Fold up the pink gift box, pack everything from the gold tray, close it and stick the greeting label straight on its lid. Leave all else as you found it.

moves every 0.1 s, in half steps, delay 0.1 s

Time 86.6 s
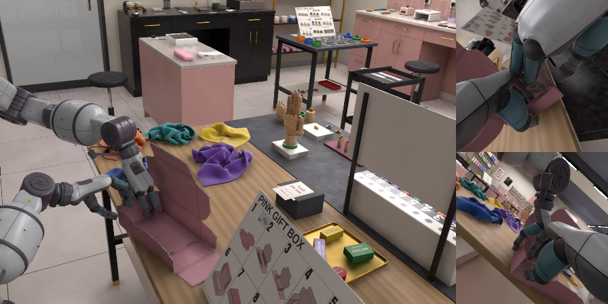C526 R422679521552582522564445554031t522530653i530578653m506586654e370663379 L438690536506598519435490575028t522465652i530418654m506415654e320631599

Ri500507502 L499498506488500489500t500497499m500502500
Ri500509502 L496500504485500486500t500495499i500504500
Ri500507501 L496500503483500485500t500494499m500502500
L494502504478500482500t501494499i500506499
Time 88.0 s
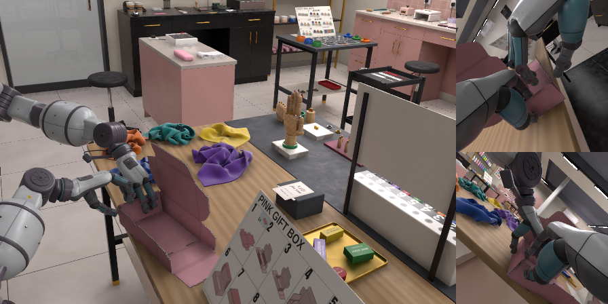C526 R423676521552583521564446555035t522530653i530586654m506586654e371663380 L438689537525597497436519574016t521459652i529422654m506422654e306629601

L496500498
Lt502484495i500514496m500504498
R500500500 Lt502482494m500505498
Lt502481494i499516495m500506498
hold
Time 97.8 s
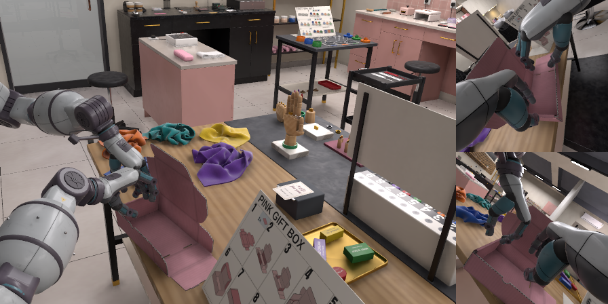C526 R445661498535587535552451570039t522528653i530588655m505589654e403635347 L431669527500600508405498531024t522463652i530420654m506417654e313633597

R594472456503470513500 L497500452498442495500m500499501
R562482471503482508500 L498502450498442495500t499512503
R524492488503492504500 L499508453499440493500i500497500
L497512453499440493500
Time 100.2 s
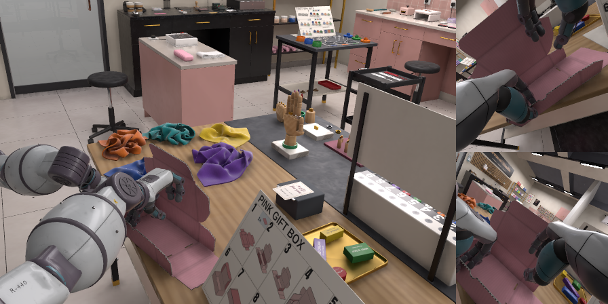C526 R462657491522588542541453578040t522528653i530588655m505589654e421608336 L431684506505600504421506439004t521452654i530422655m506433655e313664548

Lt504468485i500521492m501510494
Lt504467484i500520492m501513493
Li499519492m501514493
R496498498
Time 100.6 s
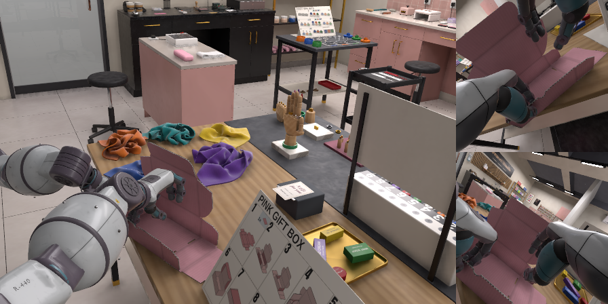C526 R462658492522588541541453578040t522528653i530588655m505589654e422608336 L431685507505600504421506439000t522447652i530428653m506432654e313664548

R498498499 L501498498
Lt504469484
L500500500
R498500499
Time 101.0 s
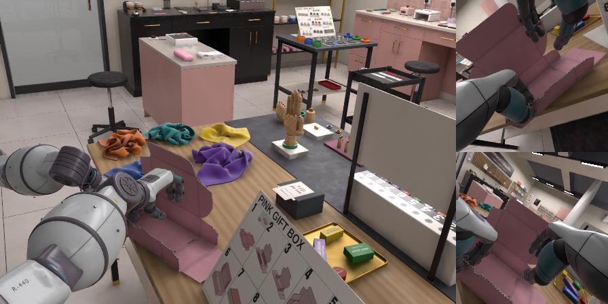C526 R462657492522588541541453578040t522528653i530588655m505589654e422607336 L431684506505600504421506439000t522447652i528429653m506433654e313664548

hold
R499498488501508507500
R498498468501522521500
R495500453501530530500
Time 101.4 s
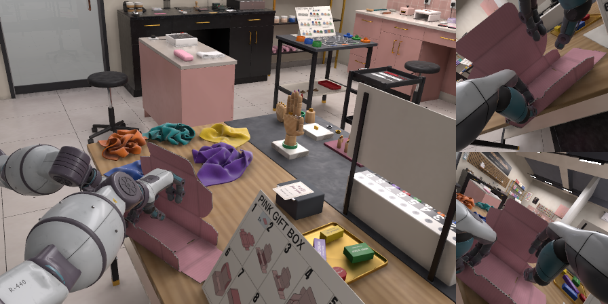C526 R462657490520589541547455576040t522528653i530588655m505589654e421607335 L431684506505600504421506439000t522447652i528429653m506433654e313664548

R495500448502534532500
R495500448502534532500 L502500510499506502500
R497502449500534531500 L510500530499520502500
R502506452500534531500 L514500543499530502500
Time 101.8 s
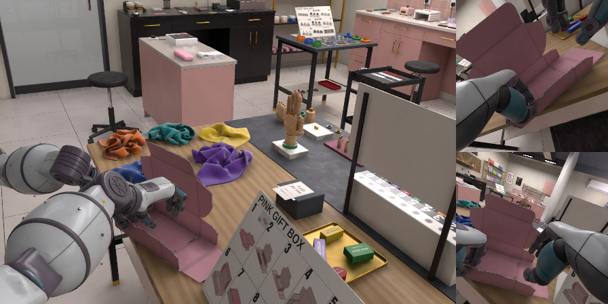C526 R460657478507592539573469560040t522528653i530588655m505589654e416604329 L431684508504600503419505442000t522447652i528429653m506433654e313664549

R510514454500534531500e496474482 L514500547498534504500
R519522463500534531500 L514500547498534504500
R531530473502534532500 L516498548496534503500
R530528486501526525500 L514498547496536503500t503470485i501519492e497454581
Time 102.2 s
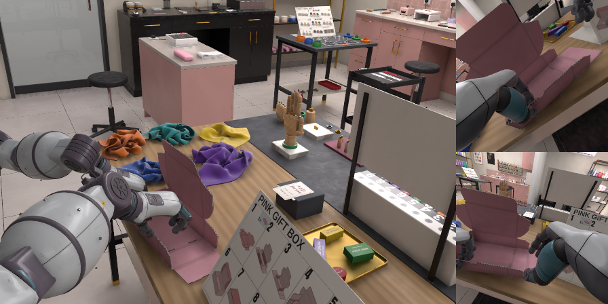C526 R463661470495592539591489539040t522528653i530588655m505589654e414599326 L434684518503600503407503464000t522447652i528428653m506433654e312658564

R515512496498512513500 L514500547496536503500e500452580
R506518501499504502500 L516500548496534503500e503452573
R505548503502506501500 L514500547497534505500
R508570502504508502500 L511500537498522504500
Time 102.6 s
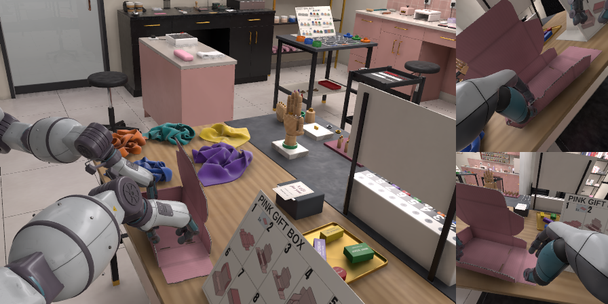C526 R466666469490591540595497530040t522528653i530588655m505589654e415602327 L438685528501600501401501489000t523448652i530429653m506434654e312648580

R511576501504510500500 L502504519497502501500
R507560499503508499500 L498506504498492499500
R502526501 L498502499500494500500
R500504500
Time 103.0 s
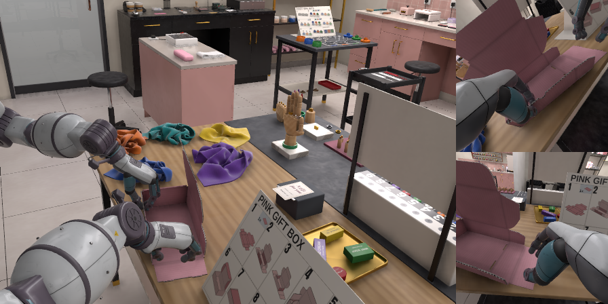C526 R468680469492590543597497524040t522528653i530588655m505589654e409613331 L438685531500600500400500492000t523448652i530429653m506433654e311645585

hold
hold
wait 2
R503500504
hold
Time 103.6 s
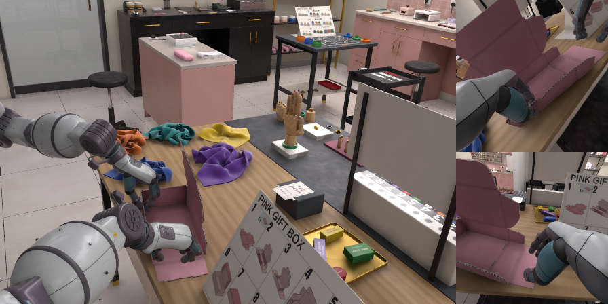C526 R468680469492590543597497524040t522528653i530588655m505589654e409613331 L438685531500600500400500491000t523448652i530429653m506433654e311645584

hold
hold
Rt500498500i500504500
Rt499481502i500523499m500513501
Rt499456496i500549490m500537496
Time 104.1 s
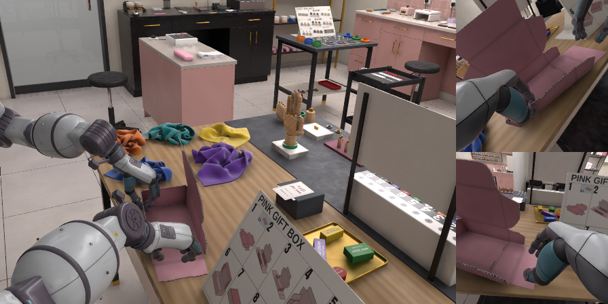C526 R468680470492590543597497524040t521528653i530589655m505589654e409614331 L438685531500600500400500491000t523448652i530429653m506433654e311645584

Rt500439483i500557482m500556486
Rt498449479i500546480m501557478
Rt497468480i500525486 Lt501469485
Rt501487489i500513491m500518489
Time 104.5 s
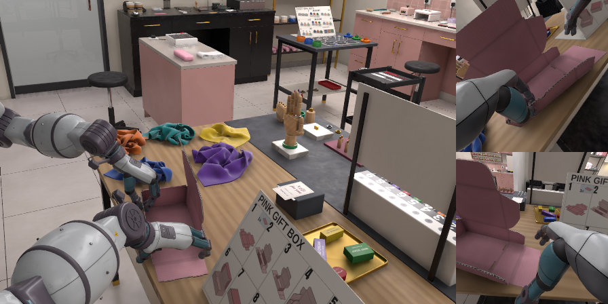C526 R468680470492590543597497524119t521469642i530647640m505642643e409614331 L438685531500600500400500491000t523448652i530429653m506433654e311645584

Rt502495494i500506495m500506495
Rt502497497
hold
R503510508500498500500 L500506500
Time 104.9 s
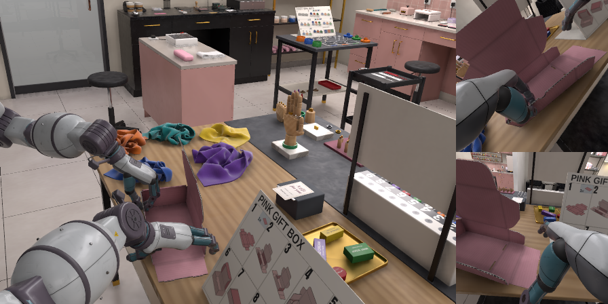C526 R468680470492590543597497524119t521456631i530659631m506660632e409614331 L438685531500600500400500491000t522448652i530429653m506433654e311645584

R512532526500490500500 L500518500
R520552541502484501500e523528539 L502526501
R523558547502482501500e528528543 L504526502t504467484m501511495
R520548548500484500500e524528541 L505526503
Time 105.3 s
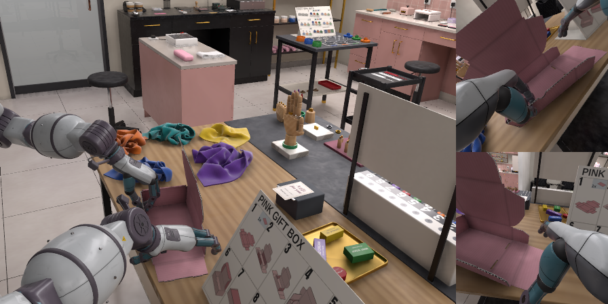C526 R470686474489590543595497531119t521455630i530660630m506660631e412617336 L438685531501600500400501491000t522448652i530430652m506434653e311645584

R508526547e512530538
R496508547e503532533
R490500546e500532531
R491500540t501504502i500497503m500497503
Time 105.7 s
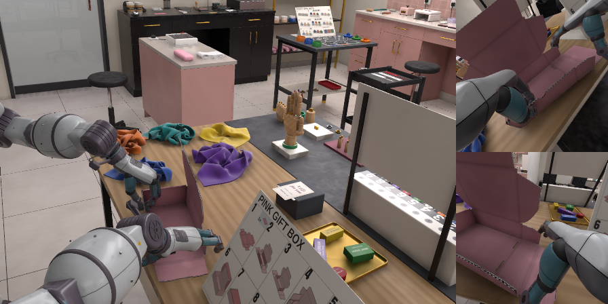C526 R471692484486590542593497537119t521455630i530660630m506660631e415624345 L439685531501600500400501491000t523448652i530430652m507434653e312645584

R499500524t501506504i500495505m500495505
R503500513t503500500i500493507m500493507
R505496503t501498499i500491508m500491508
R504492500i500497502m500490509
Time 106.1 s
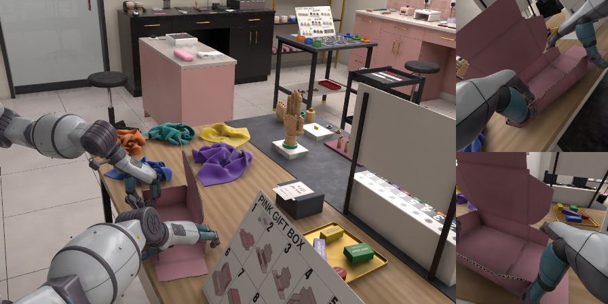C526 R469693489486590542593497537119t521458632i530656635m506656636e415627349 L439685531501600500400501491000t523448652i530430652m507434653e312645584

R505492498i500502498m500489509
R504492497m500488509
R505492498m500489508
R505492498t500504503i500496503m500501498
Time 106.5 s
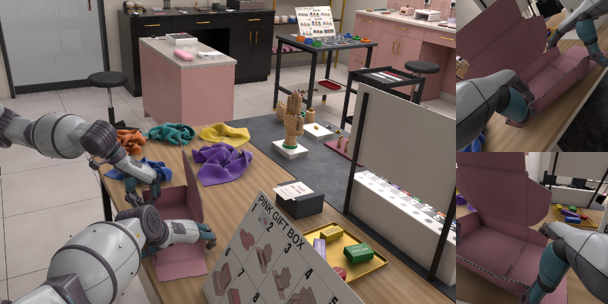C526 R470691489487590542593497537119t521456630i530654636m506643647e415627348 L439685531501600500400501491000t523448652i530430652m507434653e312645584

R505492498t500506505i500493505m500502497
R505492498t500507505i500492505
R505492498499500497500t500505503i500495503m500499500
R505492498t500504502i500497502m500498501
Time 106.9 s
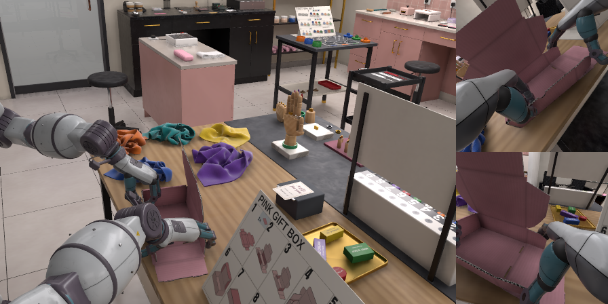C526 R470689488487590542593497537119t521460634i530649640m506642647e416625347 L439685531501600500400501491000t523448652i530430652m507434653e312645584

R503496499498502499500
R504498502496502498500i500499501
R501500503497502496500i500499501m500499501
R502500505497502496500t500502502i500498502
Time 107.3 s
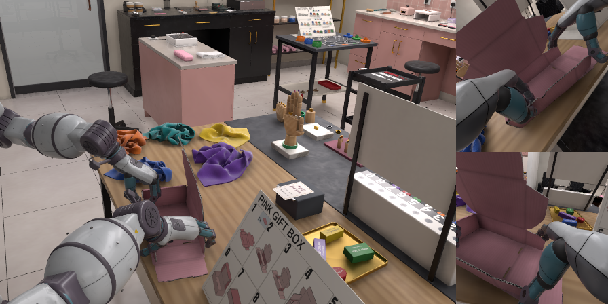C526 R470688488489591541593495536119t521464636i530646642m506640647e415626347 L439685531501600500400501491000t523448652i530430652m507434653e312645584

R501502507t500503502m500499501
R502502510496502498500t500504503i500497502m500498501
R500502509496504498500t501502501
R499502511497504496500t501500500i500499500
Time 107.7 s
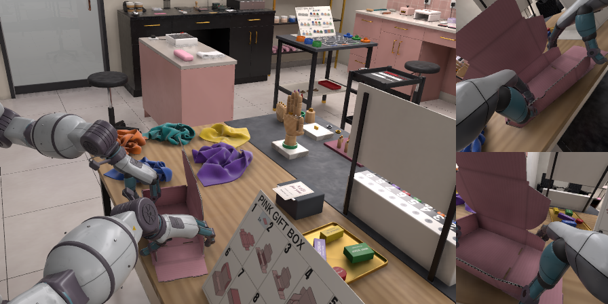C526 R470687488491592539593494535119t520466637i530645643m506639648e415627348 L439685531501600500400501491000t523448652i530430652m507434653e312645584

R499504511
R499504511497502496500t501500500
R500502509t501501501i500499501
R499502520496502496500t501502501
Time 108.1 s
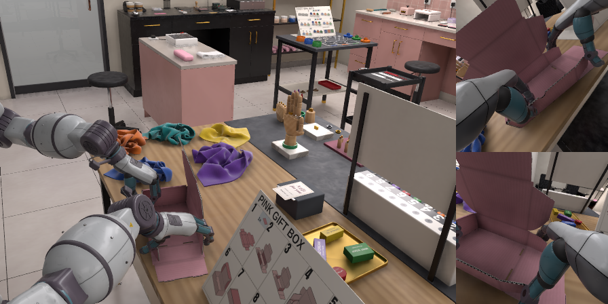C526 R469688490494592538594493533119t521465637i530644643m506638649e414630350 L439685531501600500400501491000t523448652i530430652m507434653e312645584

R495504540492506494500t501503502
R488504559487508491500t500503502i501497502
R485504566479506489500m500499501e509550585
R484504563473502491500i504496502
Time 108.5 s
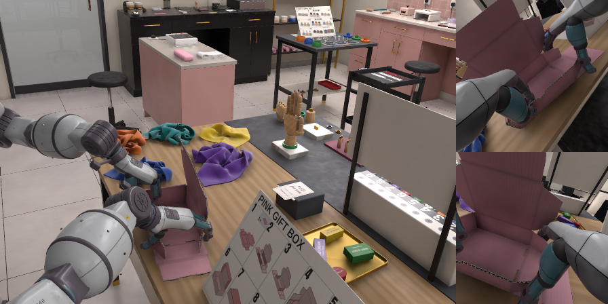C526 R469688496499594533595490529119t521467638i527645643m506638649e413637358 L440685531501600500400501491000t523448652i530429652m507434653e312645584

R485504557472500493500i504495502
R486506545479500494500t502499500i503497501
R491504527488498496500m500501500
R498502499499496502500t501500501m500501500
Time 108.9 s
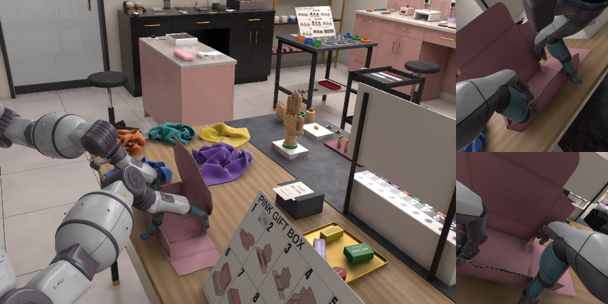C526 R467688506507598517596489527119t521468639i526645643m506637650e415644375 L439685532501600500400501490000t524447652i530428653m507435653e312645584

R512502459512498504500i504499501m500499500
R521502423521500506500t500502501i502499501m500499500e484458398
R525500401529500508500t500502501i501498501e480436371
R525496410528498507500t500503501i500498501m500499500e483434384
